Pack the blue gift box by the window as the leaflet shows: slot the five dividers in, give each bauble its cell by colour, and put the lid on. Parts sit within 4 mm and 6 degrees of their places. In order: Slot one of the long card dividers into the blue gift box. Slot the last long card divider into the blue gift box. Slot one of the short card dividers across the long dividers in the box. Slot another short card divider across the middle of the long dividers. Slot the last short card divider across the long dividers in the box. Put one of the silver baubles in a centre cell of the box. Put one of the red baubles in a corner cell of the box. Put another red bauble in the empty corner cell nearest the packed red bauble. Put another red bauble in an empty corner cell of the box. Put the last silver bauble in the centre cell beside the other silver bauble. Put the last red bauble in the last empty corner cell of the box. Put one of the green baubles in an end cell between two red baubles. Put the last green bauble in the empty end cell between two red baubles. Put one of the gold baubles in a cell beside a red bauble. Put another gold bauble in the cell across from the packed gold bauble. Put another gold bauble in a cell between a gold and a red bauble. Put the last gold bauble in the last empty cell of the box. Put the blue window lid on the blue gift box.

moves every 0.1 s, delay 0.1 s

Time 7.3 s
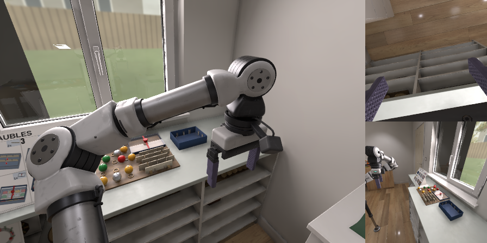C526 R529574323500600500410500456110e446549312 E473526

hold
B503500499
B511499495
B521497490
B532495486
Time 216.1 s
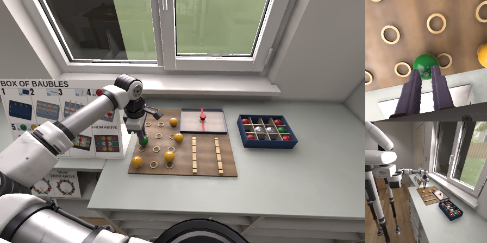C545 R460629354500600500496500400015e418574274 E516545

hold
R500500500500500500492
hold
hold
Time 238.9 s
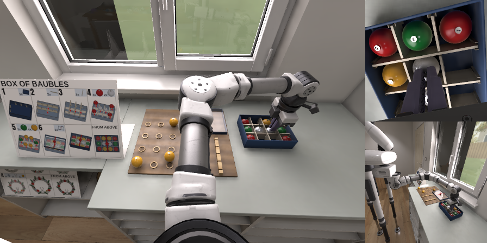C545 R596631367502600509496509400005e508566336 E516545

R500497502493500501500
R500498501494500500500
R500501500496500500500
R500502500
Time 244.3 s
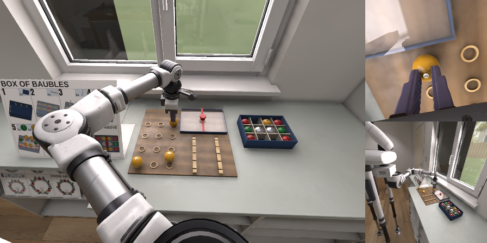C545 R490629381501600500496500400007e437569307 E516545

R500502500499500500497
hold
hold
R500502500500500500509
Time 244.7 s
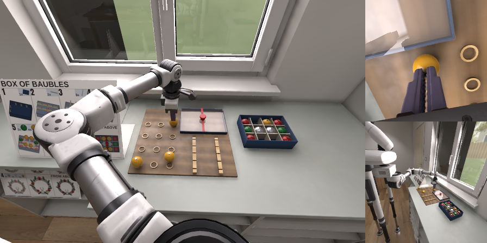C545 R490629381501600500496500400004e437569307 E516545

hold
hold
hold
hold
R501492500
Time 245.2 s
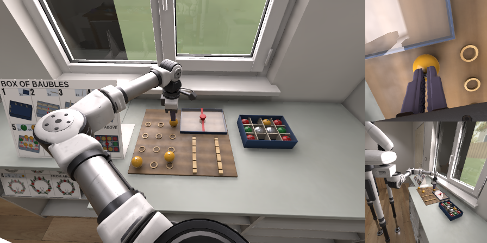C545 R490629381501600500496500400005e437569307 E516545

R503481499
R512469497
R523464495
R536469492
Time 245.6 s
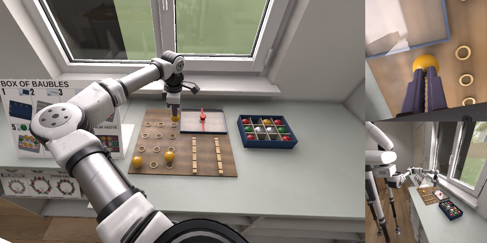C545 R495618380501600500496500400005e439563308 E516545

R546479489
R552488488
R554493487
R554497487
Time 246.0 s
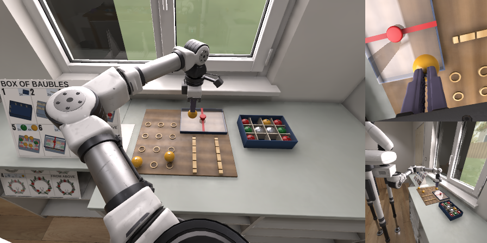C545 R516611374501600500496500400005e448558315 E516545

R554499487
R554500488
R554500487
R553501487
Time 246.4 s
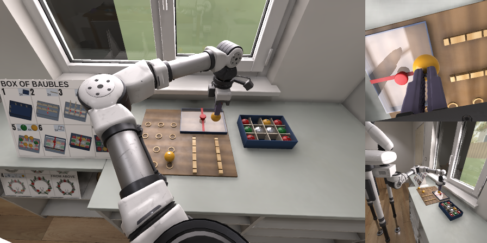C545 R540611368501600499496499400005e461557323 E516545

R553500487
R554500488
R554500488
R554501487
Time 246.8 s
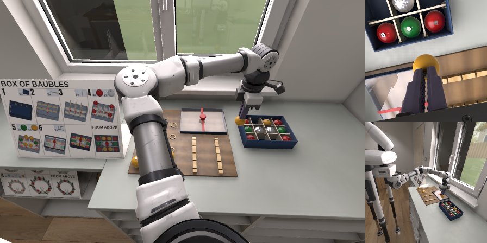C545 R563611363500600499496499400005e479556330 E516545

R554501487
R552501488
R550502488
R543505490
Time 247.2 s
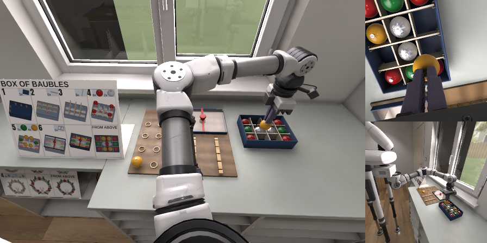C545 R583612358500600499496499400005e493556333 E516545

R533507492
R518509496
R506509498
R501506500
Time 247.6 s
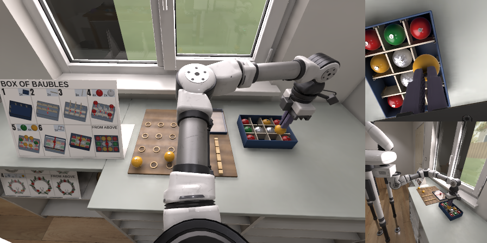C545 R595615355501600499496499400005e506558334 E516545

R500503500
hold
hold
R500507500
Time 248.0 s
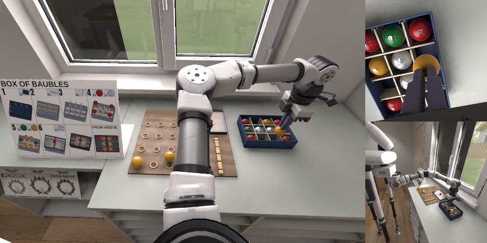C545 R595616355501600499496499400005e506558334 E516545

R500515499
R500521499
R499523500
R500521500
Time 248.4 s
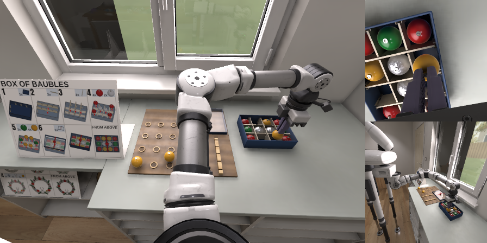C545 R595623354501600499496499400005e506561335 E516545

R500519500
R500513500
R500508500
R500504500
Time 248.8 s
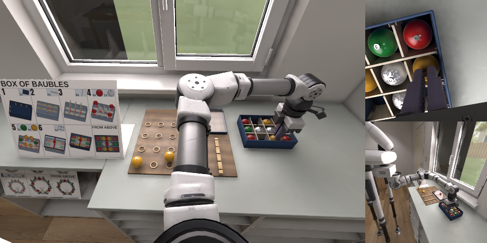C545 R595630355501600499496499400005e506565336 E516545

hold
hold
hold
R500500500501500500510
hold
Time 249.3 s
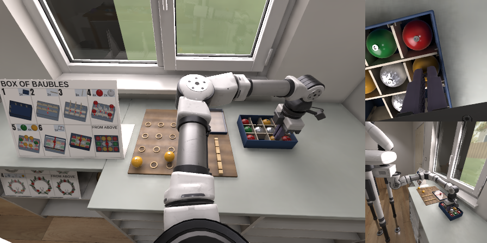C545 R595631354501600500496500400005e506565336 E516545

hold
hold
hold
hold
R499495500
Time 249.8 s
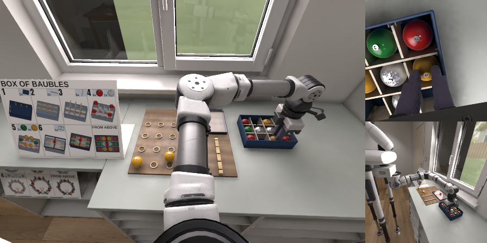C545 R595631355501600500496500400015e506565336 E516545

R499486500
R491478498500500500505
R477474496
R463477493
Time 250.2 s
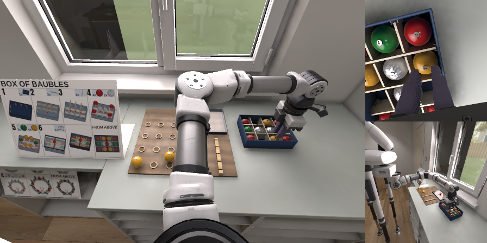C545 R593625354501600500496500400015e504562335 E516545

R453484491
R448491490
R446496490
R446499490
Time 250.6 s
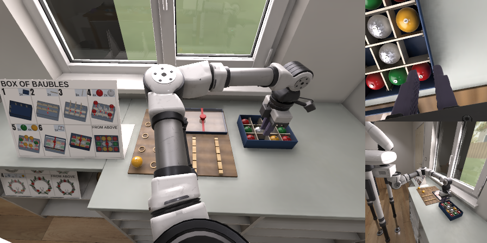C545 R572618350501600501496501400020e479556330 E516545

R446500490
R446500490
R446500490e453504475
R446501490
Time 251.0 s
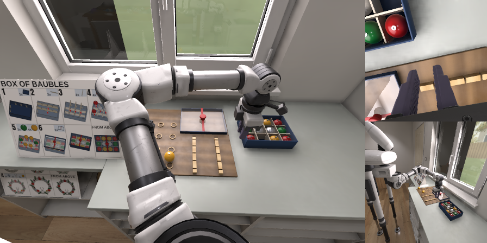C545 R548618346501600501496501400020e457556320 E516545

R446500490
R446500490
R446500490
R446501490499500501500
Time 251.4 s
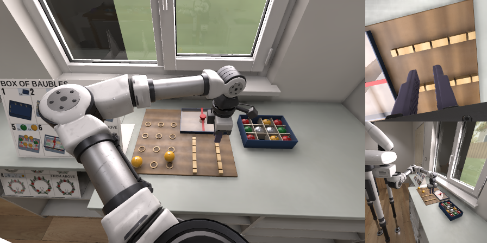C545 R525618342501600501496501400020e438558305 E516545

R447501490
R448502490
R448503490
R453505491
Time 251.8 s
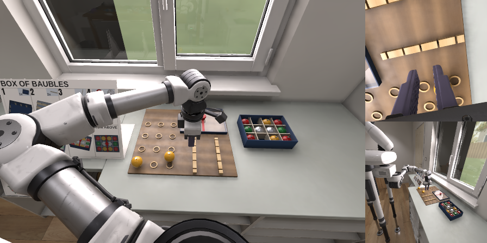C545 R502618337501600500496500400020e424561285 E516545

R462508493
R475511496
R489512498
R498509500
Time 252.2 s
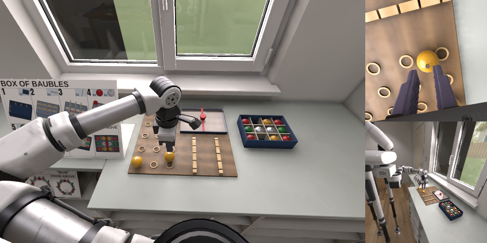C545 R488621335501600500496500400020e420564275 E516545

R500504500
hold
hold
R500506500500500500495
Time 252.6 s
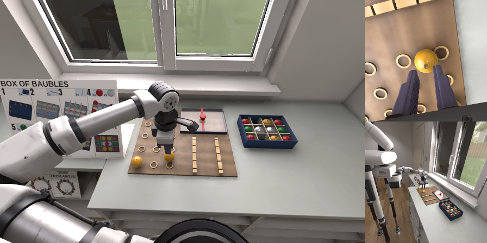C545 R487624335500600500496500400020e419565275 E516545

R500511500
R501512500
R500511500
R500510500
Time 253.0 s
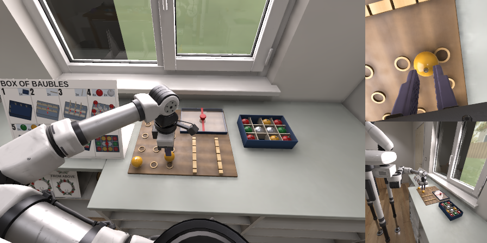C545 R487628335500600500496500400017e419567276 E516545

R500507500
R500504500
hold
R500501500500500500491
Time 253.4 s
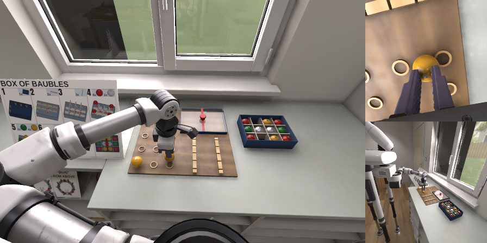C545 R487630335500600500496500400015e419568276 E516545

hold
hold
hold
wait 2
R500493500
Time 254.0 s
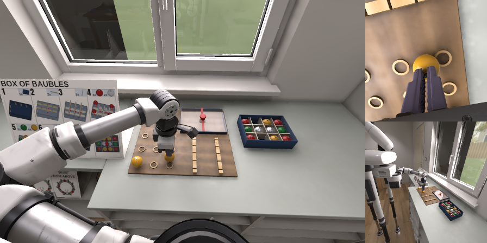C545 R487630335500600500496500400005e419568276 E516545

R502482501
R510470505
R521464510
R533469515
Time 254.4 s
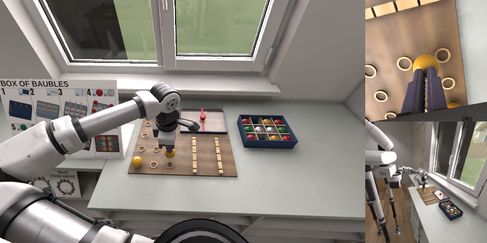C545 R490621336500600500496500400005e422562280 E516545

R542479519
R547487522
R549493523
R550498523
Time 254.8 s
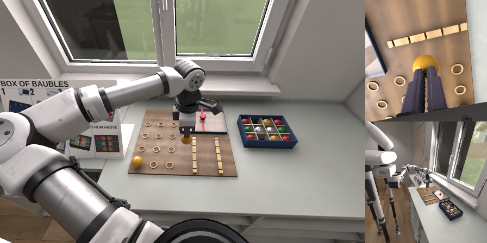C545 R509612345500600500496500400005e434556299 E516545

R550500523
R549500523
R549500523
R549500523
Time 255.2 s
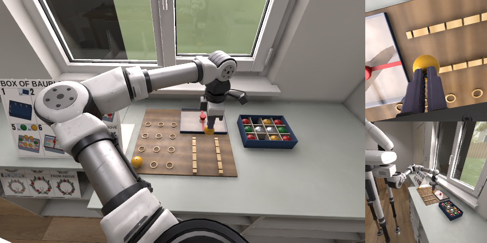C545 R530612355500600499496499400005e452555316 E516545

R549500524
R549500524
R549500523
R549501523
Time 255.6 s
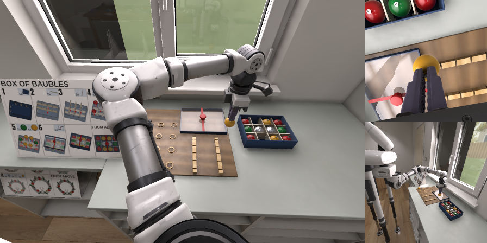C545 R552611365500600499496499400005e473555328 E516545

R549501523
R548502523
R545503522
R538504519
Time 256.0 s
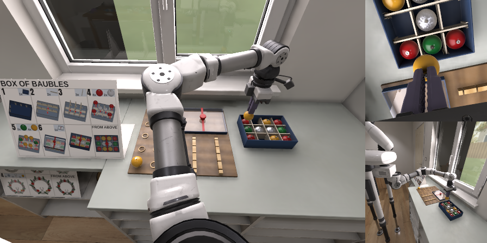C545 R573612374500600499496499400005e496558334 E516545

R529505515
R516509509
R505510504
R500506501
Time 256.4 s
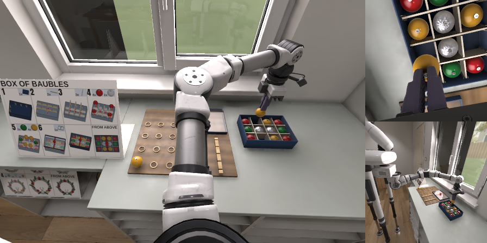C545 R584615379500600500496500400005e505561335 E516545

R499502500
hold
hold
R500508501
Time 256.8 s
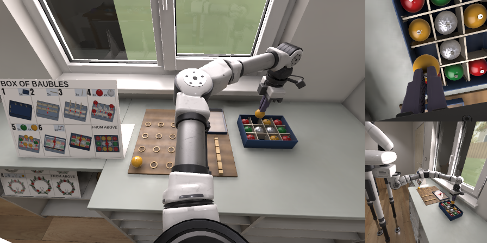C545 R584616380501600500496500400005e505561335 E516545

R500516501
R500521501
R499522500
R499521500
